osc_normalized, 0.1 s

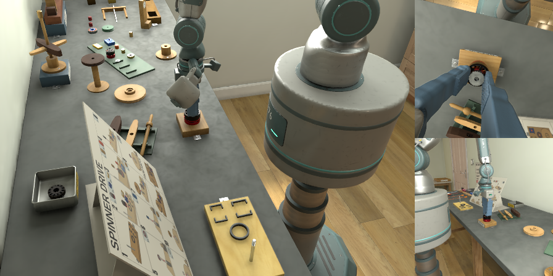R 379 -89 67, -2 0 -100, -1 100 0, 27. Base. Camera 501 797 704, -14 -76 -64, -99 17 2

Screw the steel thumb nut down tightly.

[0.015, -0.007, -0.001, -0.004, -0.005, -0.333, 1.00, 0.000, 0.000, 0.000]
